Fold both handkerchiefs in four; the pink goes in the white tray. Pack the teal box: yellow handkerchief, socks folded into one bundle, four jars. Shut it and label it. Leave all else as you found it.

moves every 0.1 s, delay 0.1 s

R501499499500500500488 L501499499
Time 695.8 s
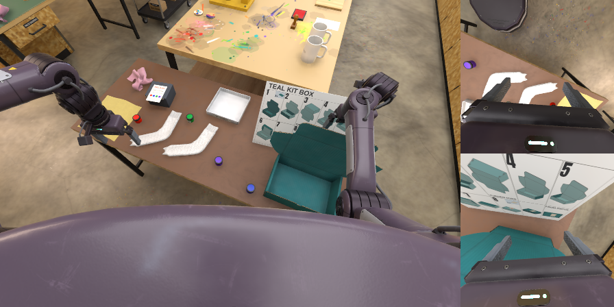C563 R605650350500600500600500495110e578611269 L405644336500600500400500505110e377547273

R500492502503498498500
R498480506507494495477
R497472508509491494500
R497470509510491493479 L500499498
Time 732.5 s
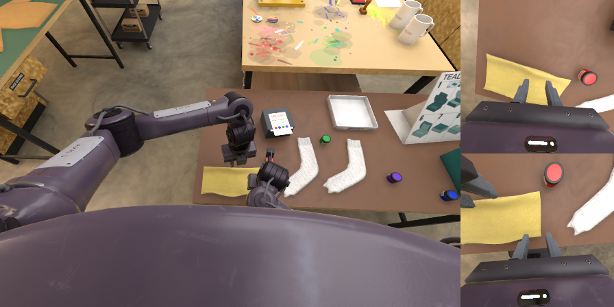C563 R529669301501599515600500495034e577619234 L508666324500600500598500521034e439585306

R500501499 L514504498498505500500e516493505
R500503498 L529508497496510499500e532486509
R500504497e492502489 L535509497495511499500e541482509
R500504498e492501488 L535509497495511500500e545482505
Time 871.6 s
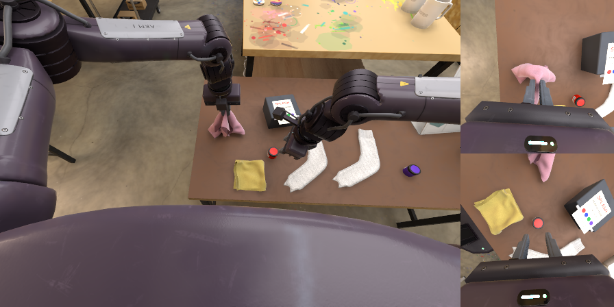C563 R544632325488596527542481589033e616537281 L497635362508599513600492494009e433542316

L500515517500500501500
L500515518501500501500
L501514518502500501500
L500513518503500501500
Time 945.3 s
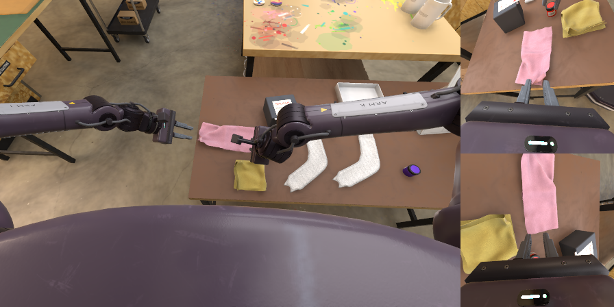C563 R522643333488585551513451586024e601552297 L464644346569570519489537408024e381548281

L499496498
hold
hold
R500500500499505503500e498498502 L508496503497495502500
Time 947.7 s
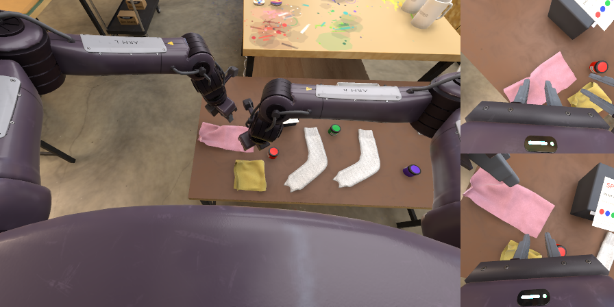C563 R521645337498594535590487541030e592560301 L501640359520596517573498431032e427546315

R499506501498513503500 L517511499496485503500
R499506501498513503500 L518511499495485503500
R500506502498513503503 L518510499495485503500
R500507501498513503500 L518510499496485503500
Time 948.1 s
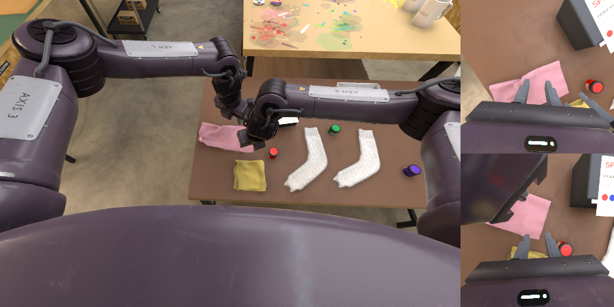C563 R521648338500595532597492522030e590563301 L509645359512598514587497450032e441550317

R500506501498512502500e492502503 L517510499496486503500
R499503501499507501500e495500502 L510506499497491502500e522512498
Le507514498
Le499515498
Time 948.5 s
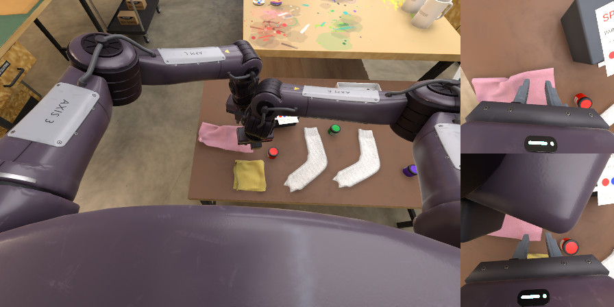C563 R521651339502595530600495509033e588564302 L514649359506599510594498465032e450556316

R499498499500500500500 Le498518497
R500500499499503501500 L503502499499496500500
R500504501499508502500 L511507500497490502500
R500506502498512502500 L517510500496486503500
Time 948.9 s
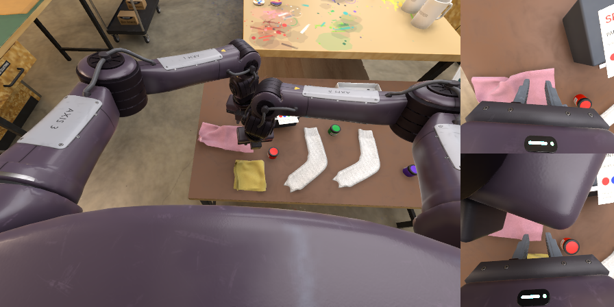C563 R521651339502596529600496505033e588565302 L516650359505599509595497470032e455561315

R500506501498513503500 L519511499496485503500
R500505500498510502500 L514507499497488502500
R500502499499505501500
L499499498
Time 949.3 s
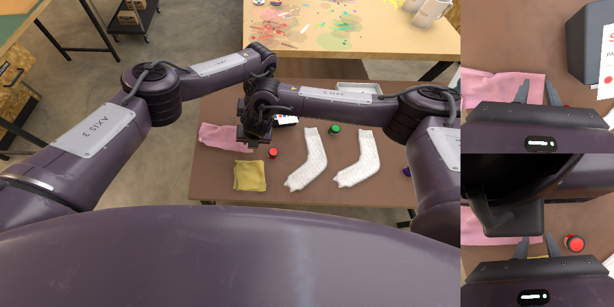C563 R521654340503597526599500489033e586567302 L522654359500600503599500488032e468563311

hold
hold
hold
hold
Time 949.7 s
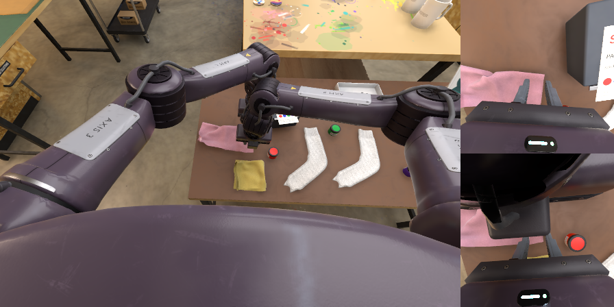C563 R521654340503597526599500489033e587567302 L522654359501600504599500488032e468563311

L498499498
hold
L497499498
hold
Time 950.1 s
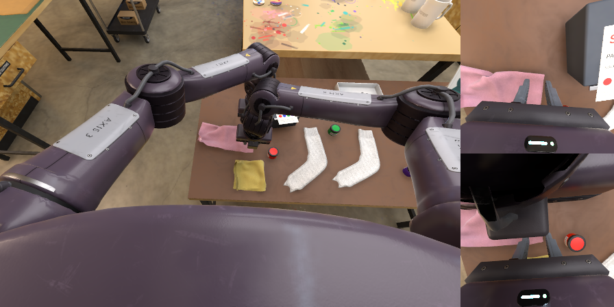C563 R521654340503597526599500489033e586567302 L522654359500600504599500488032e468563311

hold
R500507498500500501500 L501507496500499500503
R500514496501499502500 L502516494
R500516496501499502500 L501517495500499500500
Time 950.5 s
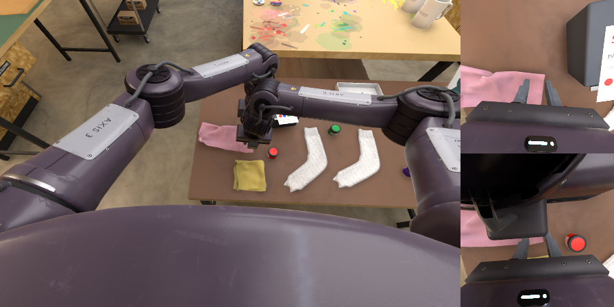C563 R521656340502597526599501489033e588568301 L523656359500600503599500489032e469565310

R500513498500499502500 L500513497
R500510499500499501500 L498509498500499500500
R499506500 L498507498
R498504499500498500500 L499504498500499500500
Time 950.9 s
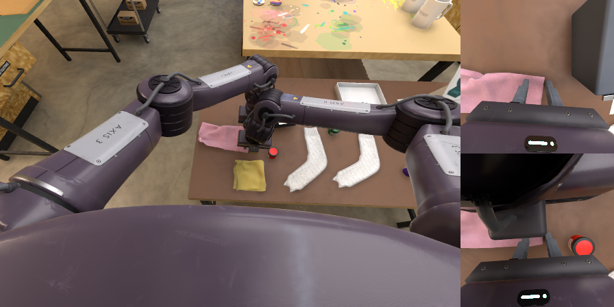C563 R521662339500596526600503490033e588571300 L523662358500600503600500490035e472568308

R499502499500498500497 L498501498500499500496
R500501499500500500500 L498501498
R500501499500501500493 L499501498501500500492
R500501499500501500500 L499501498501501500500
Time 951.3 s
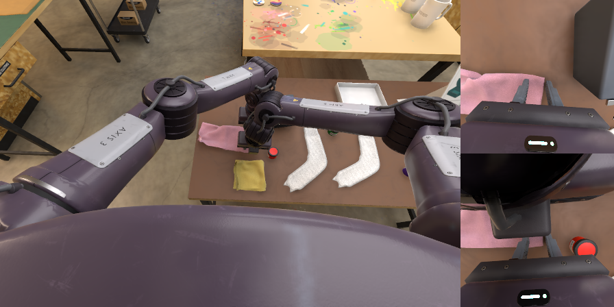C563 R521663340499596526600503492029e588571300 L523663359500600503600501491035e473568308

R500501499500501500496 L498501498500501499488
L499501498500501499500
R500501499500501499496 L499501498500502499496
R500501499500502499500
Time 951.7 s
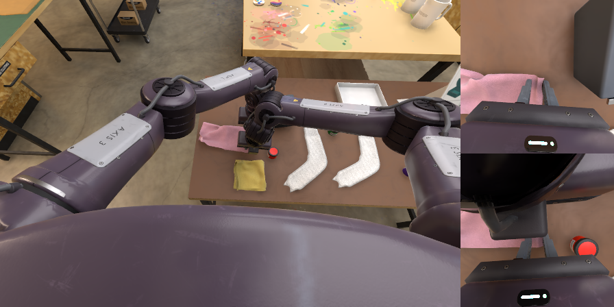C563 R521663340499596527599504490019e589571300 L523663359500600504599501490020e472568309

R500501499500502500495 L499501498500501500495
L499501498500501500500
R501501499500501499496 L500501498500501499496
L500501498500501499500
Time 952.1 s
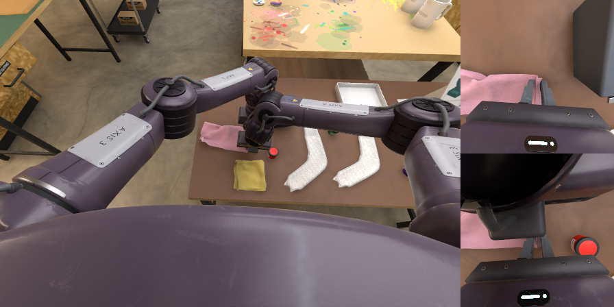C563 R521662340499596527599504488011e588571300 L523663359500600504599501488011e472568309

R500501499500501499497 L499501498500501500497
L499501498500501500500
R500501499500502500500 L499501498500501499500
L499501498500501499500
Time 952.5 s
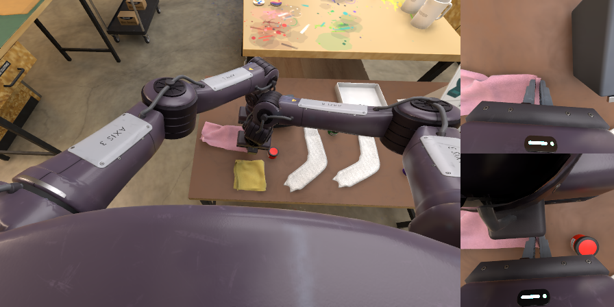C563 R521662340500596527599503487008e588572300 L523663359500600504599501486009e472568309

L499501499500501500500
L499501498500501500500
L499501498
R500501499
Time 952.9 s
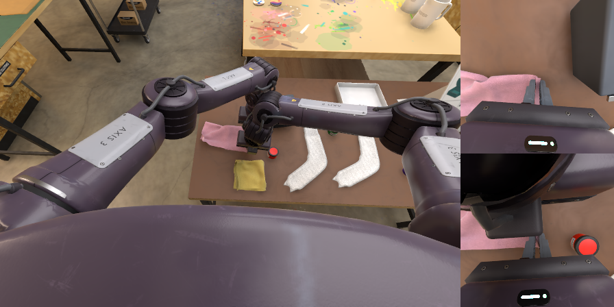C563 R521662340500596527599504486008e588572300 L523663359500600503599501485009e473568308

hold
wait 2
Le501509497
Re497496503
Le500511496
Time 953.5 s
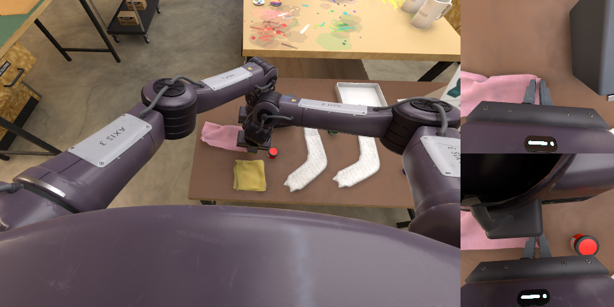C563 R521662340500596527599504486008e588571300 L523663359500600503599501485008e472569308

Le499514495
hold
Le498509497
Le496512496
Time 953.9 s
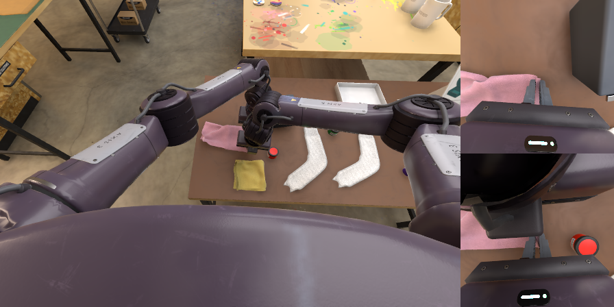C563 R521662340500596527599504486008e588570300 L523663359500600504599501485008e471574307

Le497514495
Le497512495
Le497512495
Le497513494
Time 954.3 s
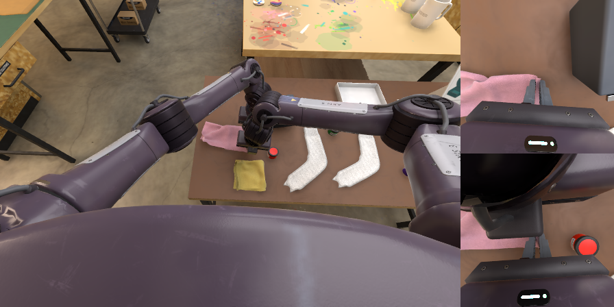C563 R521663340500596527599504486008e588570300 L523663358500600503599500485008e469580305

Le497515493
Le497515492
Le498516491
Le499516490
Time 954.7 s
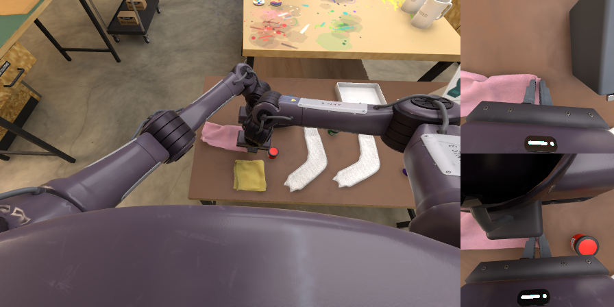C563 R521663340500596527599504486008e588570300 L523663358500600503599500485008e468587301

Le500517488
Le500517487
R499497499499501498500 L497497498
R497492499499501496500 L495492499
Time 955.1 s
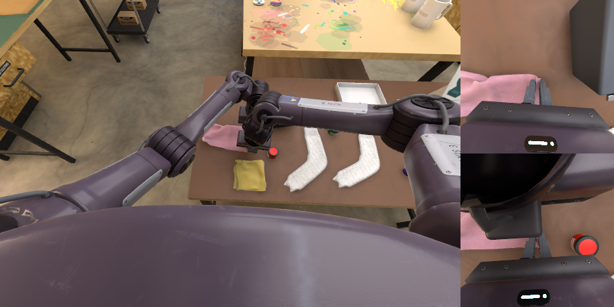C563 R521662340501596527599503486008e587570301 L523663358500600503599500485008e467593296

R493488501 L493487500500500500495e499502498
R492486501 L492486500
R492486500501500504500 L492486499501500505500
R492487499502500511500 L492486499502500511500e509484510
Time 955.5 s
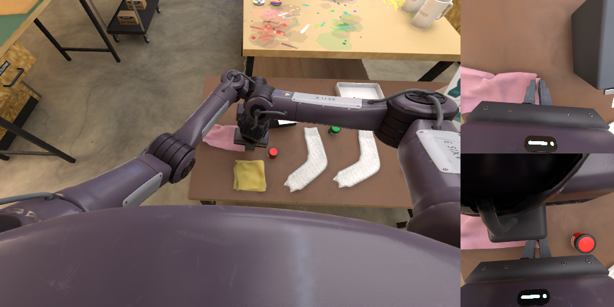C563 R518657340503596526599501485008e585568302 L520658359499600503599501485007e468594295

R493488500502500511500 L492487499502500511500e509481512
R492488501501500507500 L491487501501500508500e505485509
R492491500500500503500 L492491500e503491505
hold
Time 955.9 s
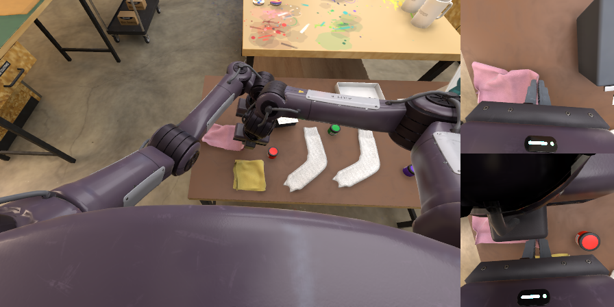C563 R515652340490595528598514485008e590568300 L516653359486599506598515485004e470589298

L497499498
R499499499
hold
Le500492506
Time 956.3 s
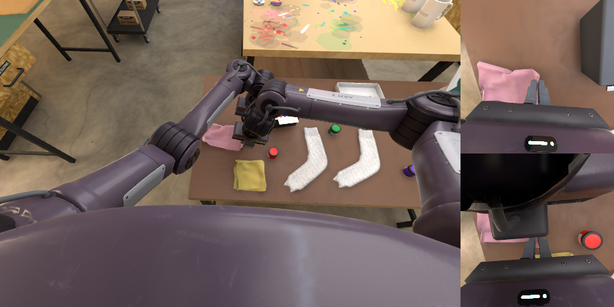C563 R515652340490596528598514485008e590568300 L516653359486599506598515485004e471588298

Le500484511
Le500480513
Le500480512
Le501481510
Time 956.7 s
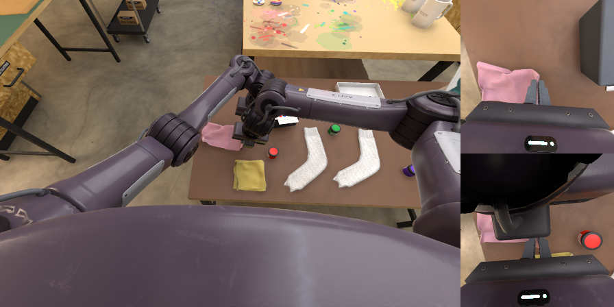C563 R515652340490596528598514485008e590568300 L516653359486599506598515485004e470582303

Le502482508
Le503483507
Le504485506
hold
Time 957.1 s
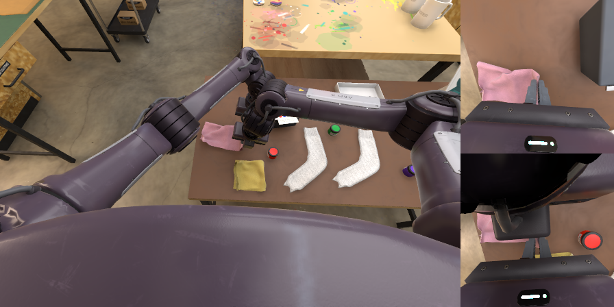C563 R515652340490596528598514485008e590568300 L516653359486599506598515485004e471575306

hold
hold
R499499499 L502498496500501497500e495513495
R498498499 L500497497499501494500e488528490
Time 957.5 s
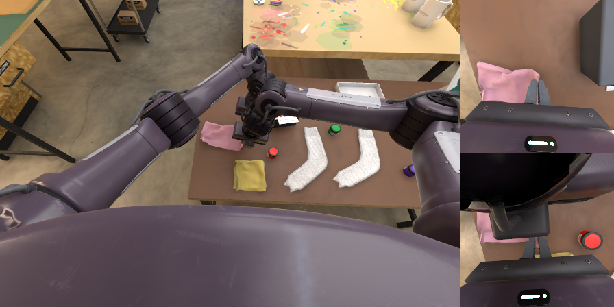C563 R514652340490596528598514485008e590567300 L517652359486599506598515484004e470577305

R497497499500500499500 L494497499499499493500e488530488
R496496500500499498500 L493497500499499491500e491528486
R496496500500499498500 L495496500499499489500e493527484
R497496500500500498500 L495496499499499488500e496523484
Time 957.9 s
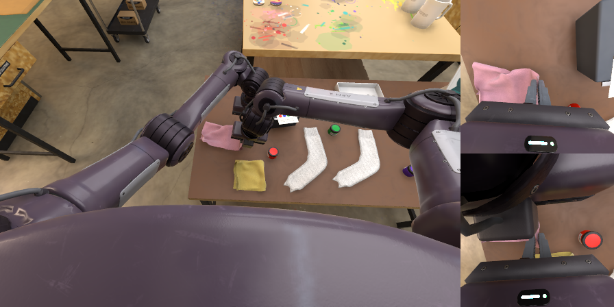C563 R514651340492596528598513486008e588567301 L516651359499600503599501484004e466590299

R497495500500500498500 L495495499498499488500e499519485
R498496499 L496496499499500491500e500511490
L498498498500500496500e499504496
hold
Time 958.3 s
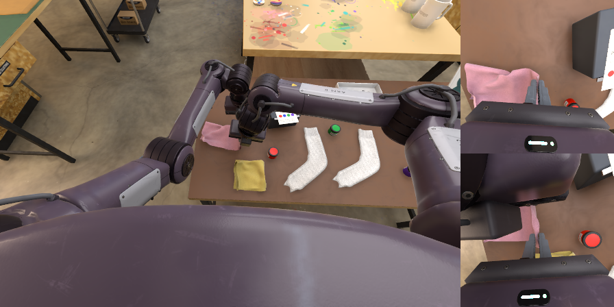C563 R513650341494596528598511486008e587566302 L514650360514599502598486485004e466596294

hold
hold
hold
R499499499
R498499499
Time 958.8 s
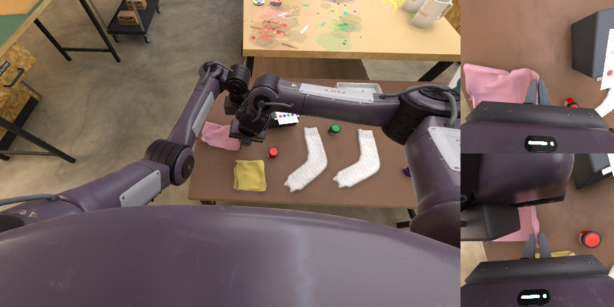C563 R513650341494596528598511486007e587566302 L514650360514599502598486486004e466596294

hold
hold
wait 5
R499500499503500499500 L499499498502499496500e495508494
R498500498505500499500 L498500498504499492500e492518485
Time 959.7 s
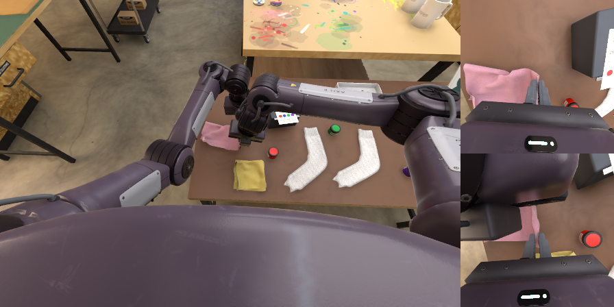C563 R512650341494596528598511486007e586567302 L514650360515599502598486486004e466598292

R497499498506501499500 L497501498505498490500e490521481
R498499499507501499500 L497500499506498489500
R498500499507500499500 L497500499506498490500e485517484
R498501499507501499500 L498500499505499491500
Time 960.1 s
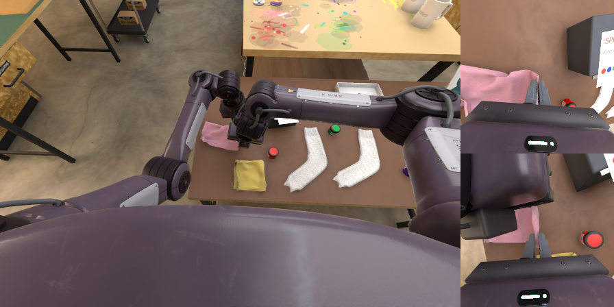C563 R512650341495593537599510486007e586567302 L514651360529595510595472487004e461607284

R498500499504501499495 L499500499503500494500
hold
hold
hold
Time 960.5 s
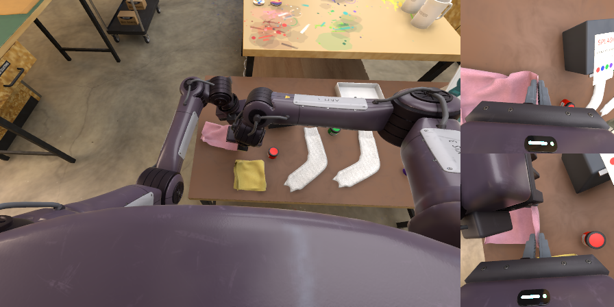C563 R511650341497591542598510486006e585568302 L513651360536592514593466486004e459609282

L500499498
hold
hold
hold
Le494498505
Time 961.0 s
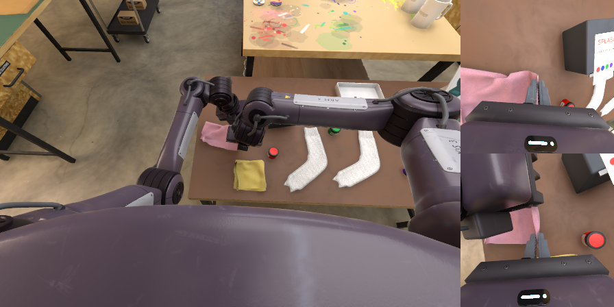C563 R511650341497591542598510486004e585568302 L513651360536592514593466486004e459609282

L500499499e484495512
Le477492517
Le475490518
Le475488518
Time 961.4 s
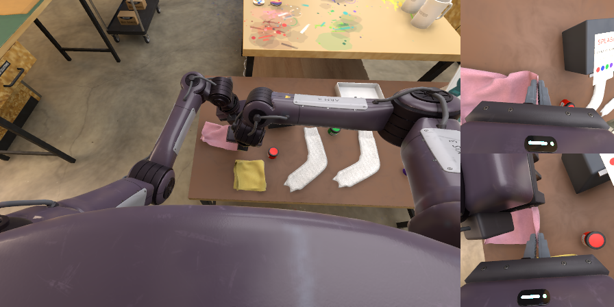C563 R511650341497591542598510486004e585568302 L514651360535592514593467486004e451606287

R500499499 Le475487518
Le477485517
Le472480522
Le463471529
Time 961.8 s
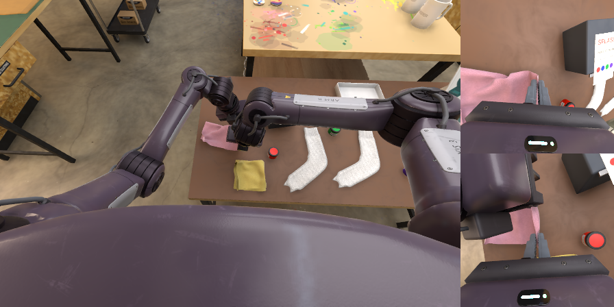C563 R511650341497591542598510486004e585568302 L514650360536592514593466486004e442601293

Le473474521
L499499499500500499500e483478516
Le480472520
Le485472518
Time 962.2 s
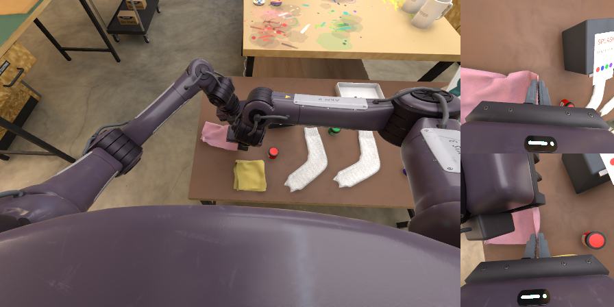C563 R511650341497591542598510486004e585568302 L513651360536592514593466486004e433591301

Le490474515
Le492473514
Le494473514
Le496473513
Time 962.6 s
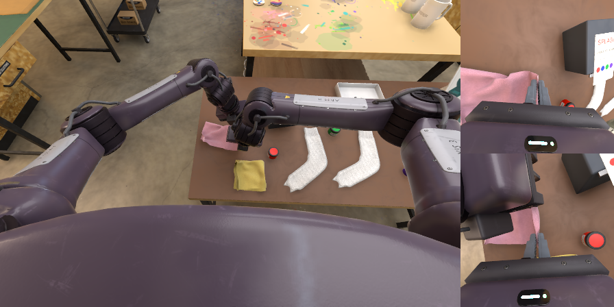C563 R511650341497591541598510486004e585568302 L514651360536592514593466486004e428580307

Le498473512
Le501473511
Le502482507
hold
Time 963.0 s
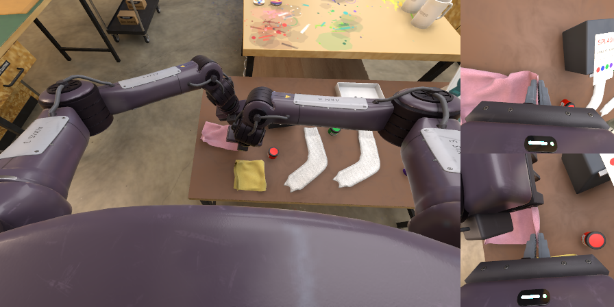C563 R511650341497591542598510486004e585568302 L513651360536592514593466486004e427569311

hold
R499498499 L499499499
R494495500500498500500 L494495500499500501500
R488491501500497500500 L489489501498500502500
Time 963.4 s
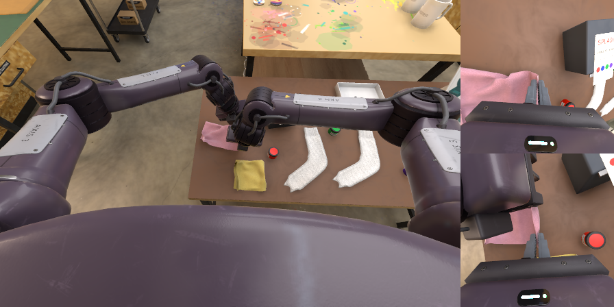C563 R510649341496591541599510487004e585568302 L512650360535593514593467486004e427569311

R486489502499497500500 L486486501498501502500
R485489501499497500500 L485488501498501502500
R483491501499497501500 L483491501499501503500
R481494502499498501500 L482495501499501503500
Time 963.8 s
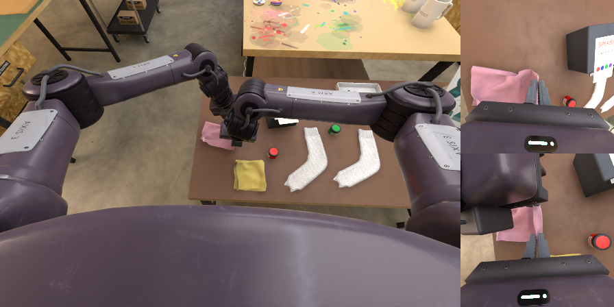C563 R504645342494591540599510491004e580566304 L506645361532594511594470486004e424565311

R480496502499498501500 L481496501499502503500
R480497502499499501500 L480496501
R480499501499499502500e483499504 L480499501500501502500
R480502501 L480503501499501503500
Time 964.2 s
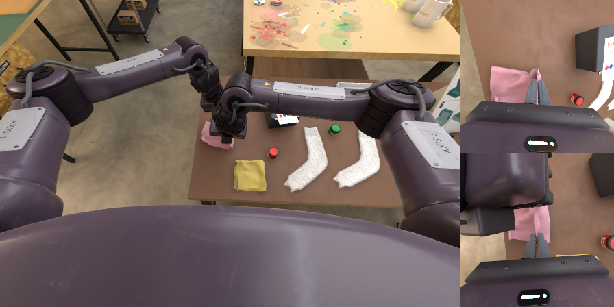C563 R495644343491592538599512493004e573566306 L497644362529595510595473484004e420563310

R480503502499500501500 L481504500499502503500
R481504502499500501500 L481504501
R484505501 L484505501500501502500
R486507500500500501500 L487507501500500502500
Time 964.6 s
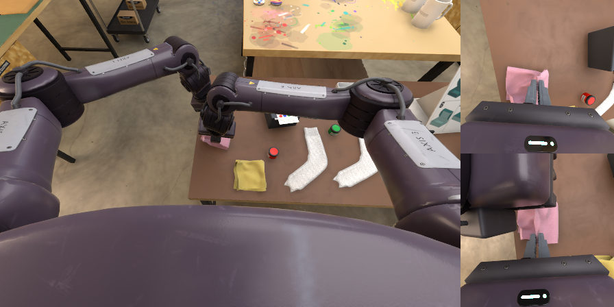C563 R487646344490592537599513493004e566568307 L489647363526596508595476482004e417563309

R488508501 L488508501500500502500
R489507501 L488508501500500502500
R488507501 L489507501
R489507501 L489506501501500501500
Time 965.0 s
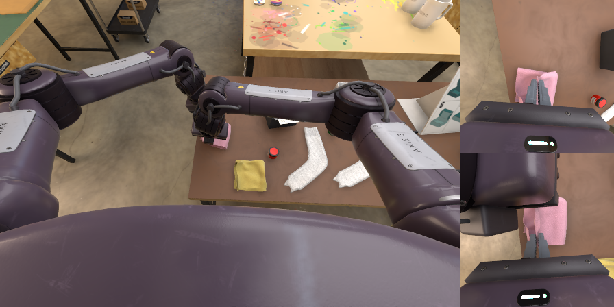C563 R481650345490592537599514493004e560570307 L484650364523597508596478483004e416564309

R493504500 L493504500501500501500
hold
hold
hold
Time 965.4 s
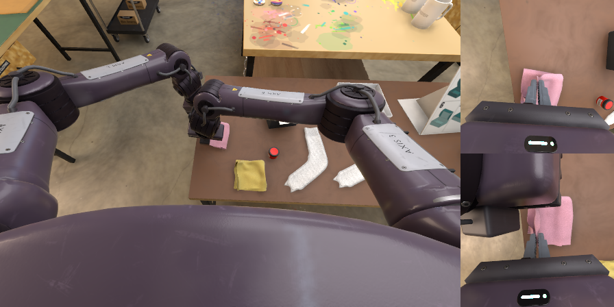C563 R479651346490592537599514493004e558570307 L482652364523597509596479483004e415564308

hold
hold
R501499499 L501499499
R502498499
L502499499
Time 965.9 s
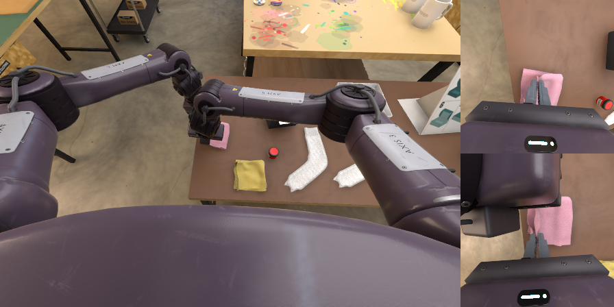C563 R479651346490592537599514493004e558570307 L482652364523597509596479483004e415564308

hold
hold
hold
R499502499500501499500 L499501500500501500500
